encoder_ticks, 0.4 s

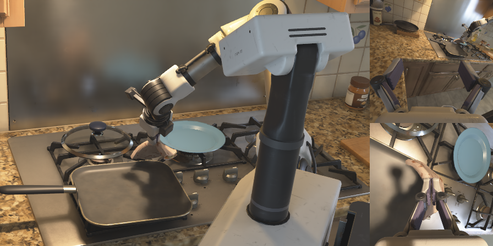R joints 158 46 122 -104 -61 -106, 473 -533 160, 24 -53 -81, -37 -82 43, 1. L joints 167 74 105 20 -52 90, 513 364 299, 41 -91 -7, -86 -41 30, 96. Torso joints 708. Camera -75 816 930, 29 -85 -44, -93 -37 9
3848,2573,3441,863,1352,838,1,3953,2890,3240,2279,1460,3069,96,708

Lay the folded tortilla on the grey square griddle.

3769,2356,3551,778,1530,1050,1,3951,2888,3239,2281,1459,3067,96,708
